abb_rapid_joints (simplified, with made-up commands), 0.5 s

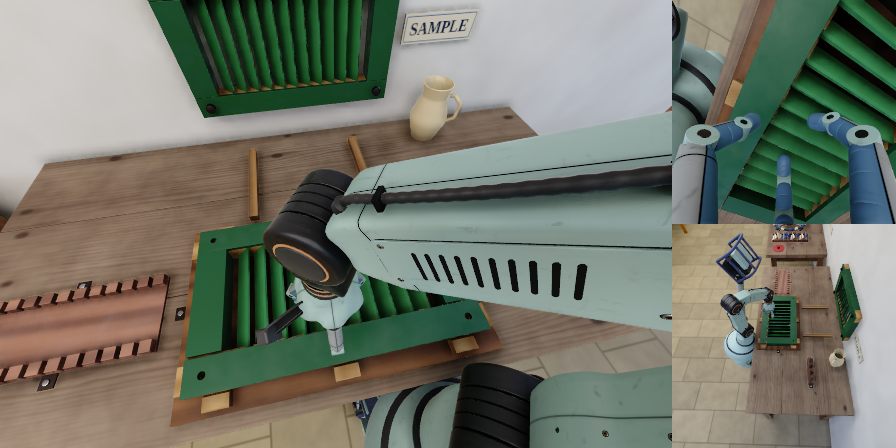R joints -50 -19 135 -9 58 55, 156 185 90, -2 -1 -100, 100 -1 -2, 61, tips 0 -38 147, 33 20 146, -34 19 147. Torso joints 194. Base. Head -11 56. Camera 47 197 517, 55 -11 -83, -19 -98 0
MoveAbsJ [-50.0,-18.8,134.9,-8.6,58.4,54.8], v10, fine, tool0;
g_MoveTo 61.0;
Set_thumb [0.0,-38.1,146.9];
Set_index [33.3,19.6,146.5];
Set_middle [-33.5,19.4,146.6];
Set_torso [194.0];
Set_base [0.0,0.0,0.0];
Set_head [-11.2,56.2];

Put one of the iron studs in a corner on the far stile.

MoveAbsJ [-19.3,-20.2,132.7,-4.2,58.5,27.9], v300, fine, tool0;
g_MoveTo 29.4;
Set_thumb [0.0,-23.2,145.2];
Set_index [20.6,11.7,144.9];
Set_middle [-20.2,11.5,145.1];
